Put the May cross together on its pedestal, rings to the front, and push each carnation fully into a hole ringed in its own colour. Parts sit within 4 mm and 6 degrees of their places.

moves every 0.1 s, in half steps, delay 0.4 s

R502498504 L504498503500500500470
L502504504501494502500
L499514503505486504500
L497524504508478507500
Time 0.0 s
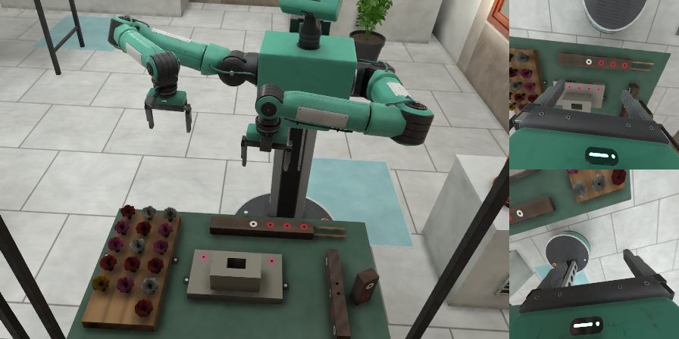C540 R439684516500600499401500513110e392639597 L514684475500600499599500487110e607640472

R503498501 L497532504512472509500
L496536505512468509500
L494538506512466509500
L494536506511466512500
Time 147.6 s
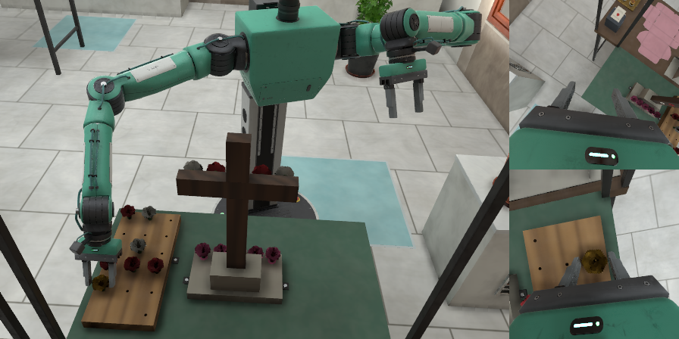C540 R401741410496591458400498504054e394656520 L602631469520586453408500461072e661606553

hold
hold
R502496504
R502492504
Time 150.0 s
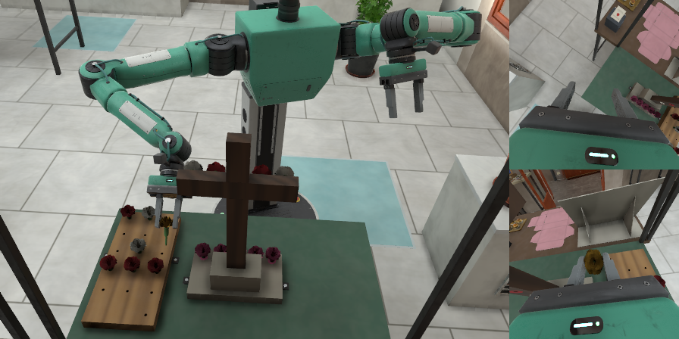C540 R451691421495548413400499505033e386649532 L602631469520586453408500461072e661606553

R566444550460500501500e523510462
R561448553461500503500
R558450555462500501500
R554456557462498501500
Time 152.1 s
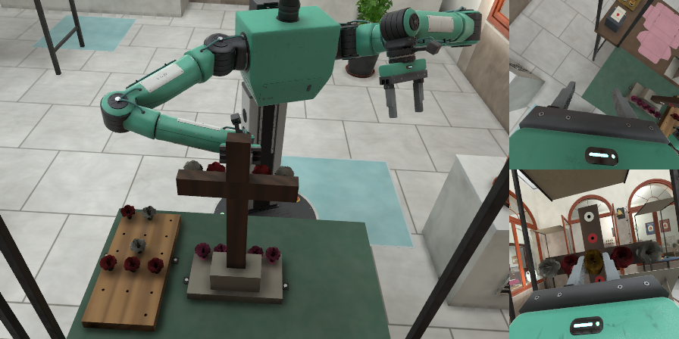C540 R495655441498457410400499503033e406660506 L602631469520586453408500461072e661606553

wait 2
R502498499500502500500
R503498496500504500500
R504500495500506500500
R504500495500506500500
R501498490
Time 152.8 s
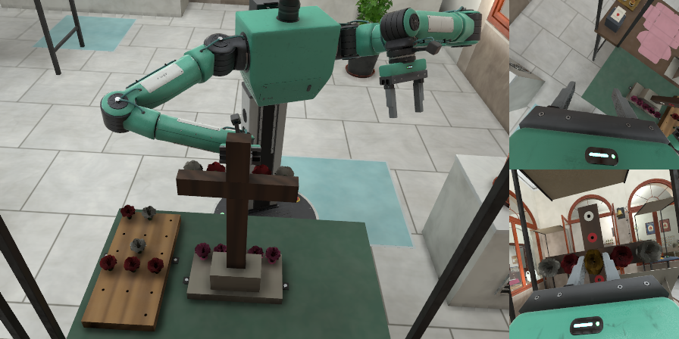C540 R495655442498457410400499503033e406661506 L602631469520586453408500461072e661606553

R500496487
R499496482e506496494
R499498482e508494493
R500498479e508496493
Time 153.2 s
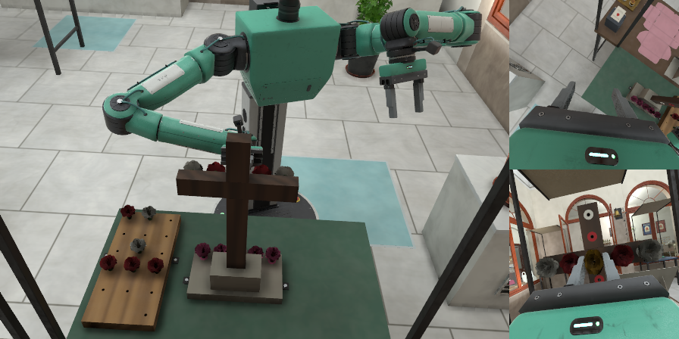C540 R495656440495457410400499506033e408661504 L602631469520586453408500461072e661606553

R499498478e506498494
hold
hold
hold
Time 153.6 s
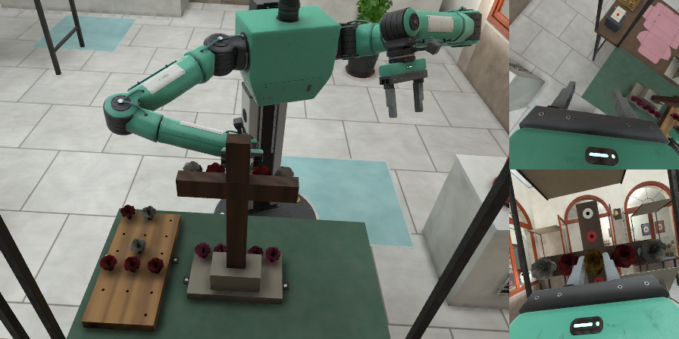C540 R495656437494457410400499507033e409661504 L602631469520586453408500461072e661606552

hold
R500498487
R499498478
R498498471
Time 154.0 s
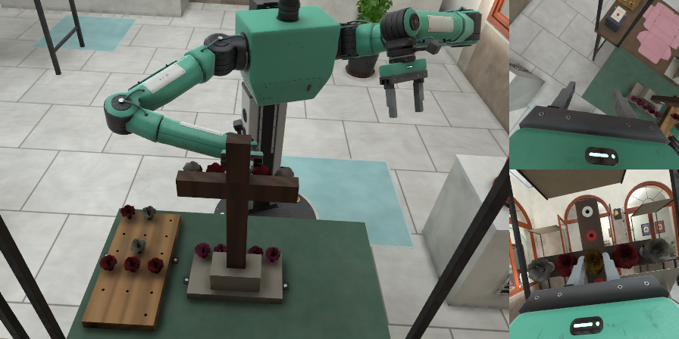C540 R495656435494457410400499507033e410661503 L602631469520586453408500461072e661606552

R499498473
R498498480
R498500483
R498500492
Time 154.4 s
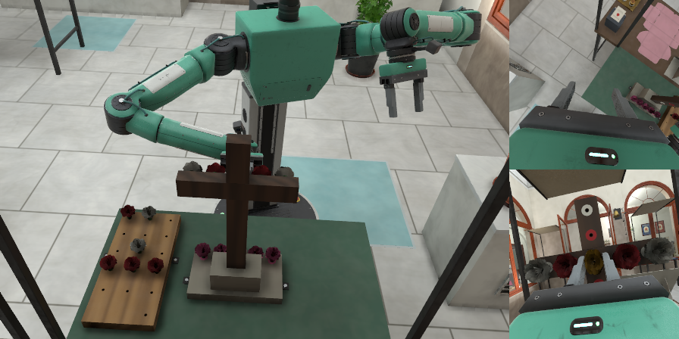C540 R495655432494457410400499507033e410661503 L602631469520586453408500461072e661606552

R498500501
R498500501
hold
hold
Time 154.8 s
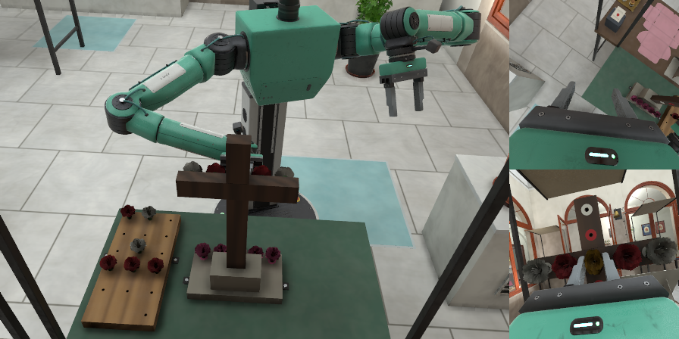C540 R495655432494456410400499507033e410661503 L602631470520586453408500461072e661606552

hold
R499500498500500500511
hold
hold
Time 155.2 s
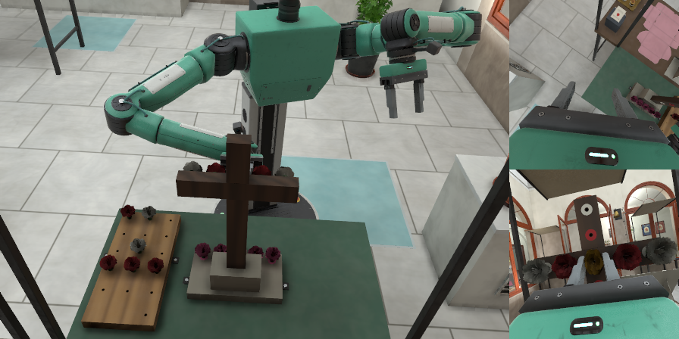C540 R495655432494456410400499507033e410661503 L602631469520586453408500461072e661606552

hold
R501496511
R504496532
R502500554503500501500e496498505
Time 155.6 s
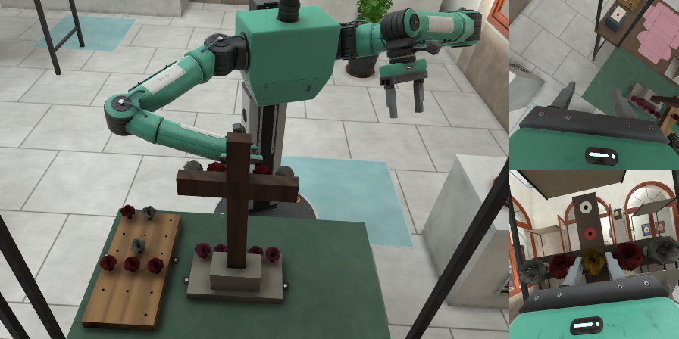C540 R495656431494456410400499507044e410661503 L602631469520586453408500461072e661606552

R489514568510498501500e480492518
R472528565519498501510
R455544543528498501500
R445556516533496502500
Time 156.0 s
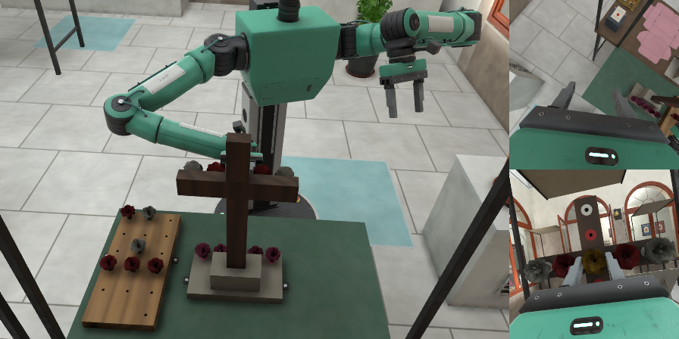C540 R495656435495457410400499507044e409661504 L602631469520586453408500461072e661606553

R438560500536494503500
R438560495539494504500
R438560495539496504500
R439560497539496504500
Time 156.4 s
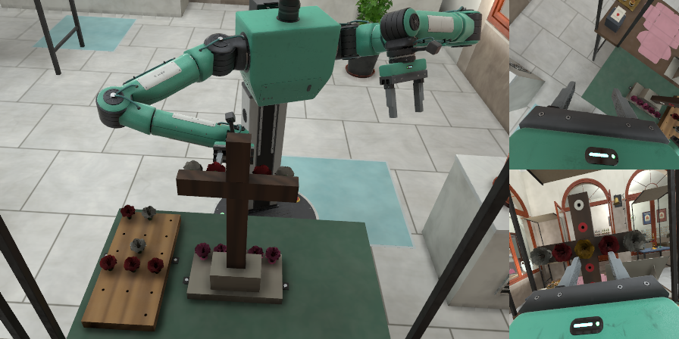C540 R488663445496471404400497505054e402659510 L602631469520586453408500461072e661606553

R440560499538494502500
R440558499538494502500
R439560497539494504500
R439560497539496504500
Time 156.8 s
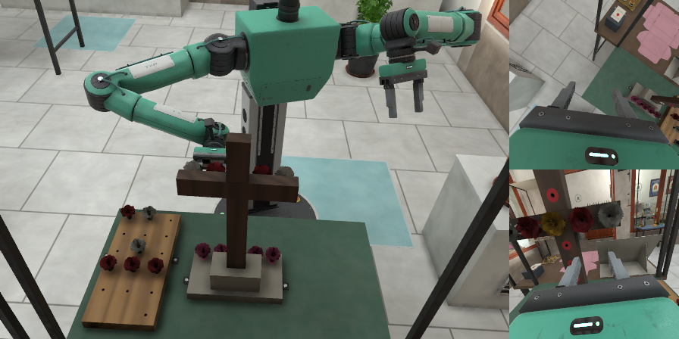C540 R475676444500498400400494500054e390655525 L602631469520586453408500461072e661606553

R440560499539496504500
R438558500539496504500
R439558501538494502500
R439558501538494502500
